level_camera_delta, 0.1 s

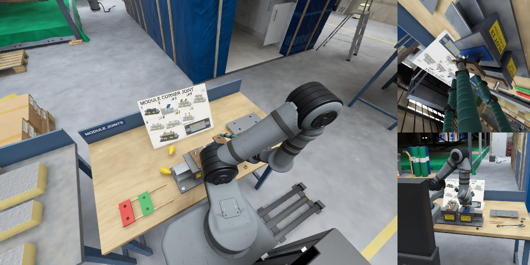R 129 643 495, -52 54 66, 29 84 -46, 60. Base. Camera 1634, 0 76 66, 100 0 0

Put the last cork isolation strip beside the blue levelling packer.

R500505500500500500487 B500500500
